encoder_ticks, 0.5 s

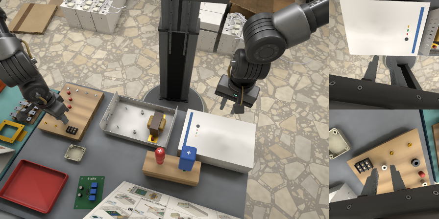R joints 86 45 -122 88 -55 -2 -26, 512 -394 66, 0 0 -100, -35 -94 0, 28. L joints 107 25 -127 116 -57 1 -22, 459 206 193, 0 0 -100, -32 -95 0, 26. Torso joints 886. Base. Camera 844 47 794, -50 -6 -86, -13 99 0
3029,2556,657,3049,1424,2030,1756,28,3263,2333,600,3373,1403,2063,1794,26,886,0,0,2048

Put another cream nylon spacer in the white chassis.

3001,2541,655,3016,1439,2032,1745,28,3263,2334,600,3373,1403,2063,1794,26,886,0,0,2048
